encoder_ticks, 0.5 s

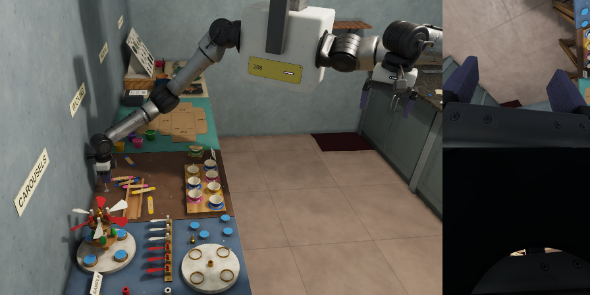R joints 19 35 -3 44 37 -71 31, 435 -587 69, 0 0 -100, -82 -57 0, 19. L joints 147 78 -127 122 109 -100 42, 369 402 627, 0 0 -100, 0 -100 0, 94. Torso joints 597. Base. Camera 1298 408 1000, -76 -39 -53, -47 88 3
2269,2449,2013,2553,2465,1246,2402,19,3718,2931,601,3437,3289,909,2530,94,597,0,0,2048

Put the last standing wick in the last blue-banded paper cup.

2274,2446,2012,2539,2464,1255,2396,0,3718,2931,601,3437,3290,909,2530,94,597,0,0,2048
